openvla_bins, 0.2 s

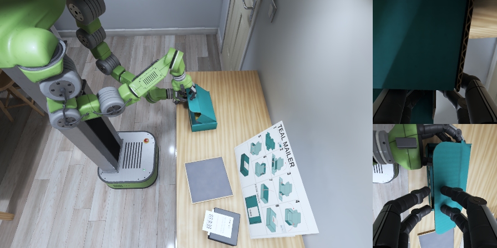R 4 -140 1053, 22 47 86, 97 -23 -13, 15, tips 18 -14 147, 18 17 147, -18 17 147, -18 -14 146. L 69 -185 1187, 98 -11 16, -18 -82 54, 0, tips 18 6 146, 18 -7 146, -18 -8 146, -18 5 145. Base. Camera 1867, -1 -51 -86

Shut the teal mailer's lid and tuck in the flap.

128 134 138 130 138 122 23 128 128 128 128 127 128 128 128 128 128 128 128 128 128 128 128 128 128 0 128 128 128 128 128 128 128 128 128 128 128 128 128 128 128
